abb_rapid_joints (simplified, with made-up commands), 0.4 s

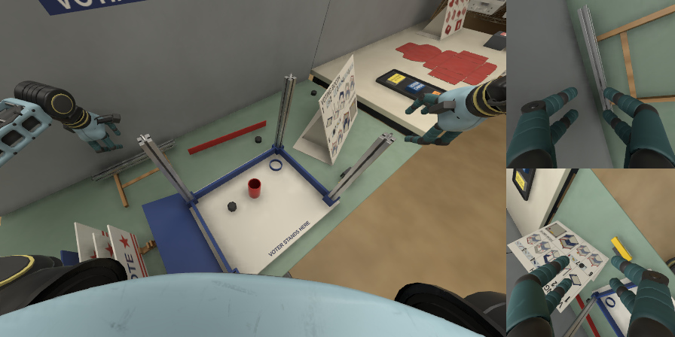R joints 117 89 -101 119 -101 79 32, 487 -396 311, 52 -7 -85, -85 0 -52, 56, tips 19 -37 131, 19 36 131, -19 36 131, -19 -36 131. L joints 40 81 -39 91 72 -74 32, 501 528 170, 31 15 -94, -86 -37 -34, 35, tips 19 25 131, 19 -26 131, -19 -26 131, -19 26 131. Torso joints 641. Base. Camera 123 5 609, 55 4 -83, 7 -100 0
T_ROB_R: MoveAbsJ [117.2,88.5,-100.7,118.7,-101.2,78.8,31.9], v10, fine, tool0;
T_ROB_R: g_MoveTo 56.5;
T_ROB_R: Set_thumb [19.1,-36.6,130.9];
T_ROB_R: Set_index [18.6,36.1,130.8];
T_ROB_R: Set_middle [-18.6,36.2,131.2];
T_ROB_R: Set_ring [-18.6,-36.2,130.9];
T_ROB_L: MoveAbsJ [39.7,80.7,-39.2,91.1,71.6,-74.2,31.8], v10, fine, tool0;
T_ROB_L: g_MoveTo 35.2;
T_ROB_L: Set_thumb [18.7,25.5,130.9];
T_ROB_L: Set_index [18.6,-25.9,131.0];
T_ROB_L: Set_middle [-18.6,-26.4,131.1];
T_ROB_L: Set_ring [-18.6,26.3,131.0];
Set_torso [641.4];
Set_base [0.0,0.0,0.0];

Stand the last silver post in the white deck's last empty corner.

T_ROB_R: MoveAbsJ [117.2,88.5,-100.7,118.7,-101.2,78.9,31.9], v10, fine, tool0;
T_ROB_R: g_MoveTo 56.9;
T_ROB_R: Set_thumb [19.1,-37.1,130.9];
T_ROB_R: Set_index [18.6,36.5,130.7];
T_ROB_R: Set_middle [-18.6,36.6,131.2];
T_ROB_R: Set_ring [-18.6,-37.0,130.9];
T_ROB_L: MoveAbsJ [34.1,77.0,-42.3,78.8,70.4,-67.7,39.6], v300, fine, tool0;
T_ROB_L: g_MoveTo 35.5;
T_ROB_L: Set_thumb [18.7,25.4,130.5];
T_ROB_L: Set_index [18.6,-25.7,131.0];
T_ROB_L: Set_middle [-18.6,-26.2,131.4];
T_ROB_L: Set_ring [-18.6,27.1,131.0];
